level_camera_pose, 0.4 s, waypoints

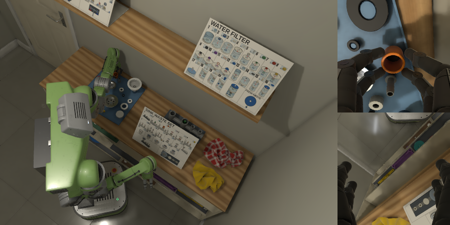R 46 1614 395, 0 100 0, -20 0 98, 126, tips 18 -74 147, 18 74 147, -18 74 147, -18 -74 147. L -230 1730 1237, 0 100 0, 76 0 65, 30, tips 18 24 146, 18 -22 147, -18 -21 147, -18 21 147. Base. Camera 1775, 10 88 46, 99 -12 0
R512903349500600500480500598126t500500500i500500500m500500500r500500500 L443933559500600500576500565030t500500500i500500500m500500500r500500500 B500500500

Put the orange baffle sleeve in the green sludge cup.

L443933559500600500576500565018t500494501i500505500m500506500r500495500
